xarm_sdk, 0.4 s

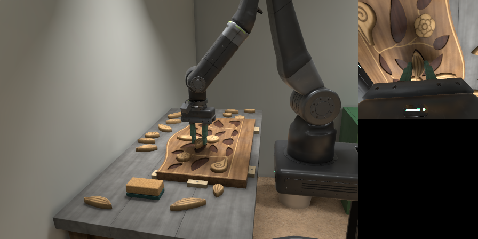R 432 39 861, 0 0 -100, 99 -16 0, 31. Base. Camera 213 954 1259, 29 -90 -32, -96 -28 -7
arm.set_servo_cartesian([432.4, 39.0, 860.9, 179.9, -0.2, 81.0])
arm.set_gripper_position(237)
base.move(0.0, 0.0, 0.0)

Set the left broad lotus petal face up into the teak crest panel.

arm.set_servo_cartesian([433.6, 39.5, 859.9, 179.9, -0.2, 80.9])
arm.set_gripper_position(169)
base.move(0.0, 0.2, 0.0)
